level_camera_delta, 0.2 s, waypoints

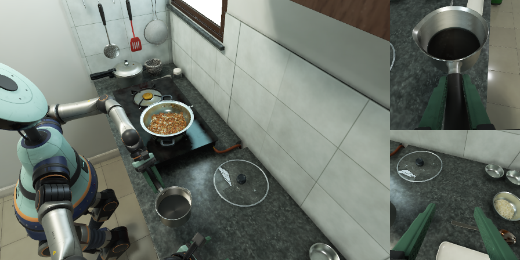R 61 725 240, 57 68 46, 63 -1 -78, 66. L -143 842 517, 45 72 -52, -75 -1 -67, 25. Camera 997, 0 71 71, 100 0 0

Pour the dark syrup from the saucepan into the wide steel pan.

R499500500 L496453494498494498475
